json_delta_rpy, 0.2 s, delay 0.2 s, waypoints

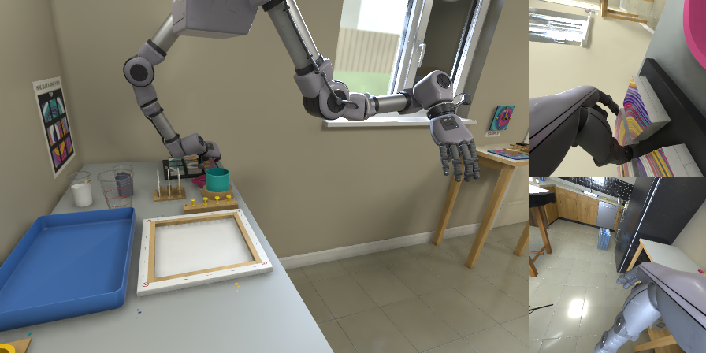R 557 -412 251, 28 -10 -95, -47 -88 -5, 96, tips 15 -12 123, 26 105 124, 5 106 125, -16 106 122, -40 102 103. L 73 400 36, -8 75 -66, -98 -19 -10, 34, tips 15 -13 124, 23 -79 125, 5 -44 63, -12 -42 56, -28 -39 51. Base. Camera -204 -852 474, 39 84 -37, 92 -39 6

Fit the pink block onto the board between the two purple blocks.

{"right": {"position": {"x": 0.3, "y": 0.1, "z": -0.4}}, "left": {"position": {"x": 0.0, "y": 0.6, "z": -1.9}, "rotation": {"roll": -0.1, "pitch": 0.0, "yaw": 0.0}, "grip": 0.20, "thumb": {"thumb_x": 1.0, "thumb_y": -4.0, "thumb_z": 0.0}, "index": {"index_x": 0.0, "index_y": 4.0, "index_z": 0.0}, "middle": {"middle_x": 0.0, "middle_y": -0.1, "middle_z": 0.0}, "ring": {"ring_x": 0.2, "ring_y": 0.4, "ring_z": 0.3}, "little": {"little_x": 0.2, "little_y": -0.1, "little_z": -0.1}}}
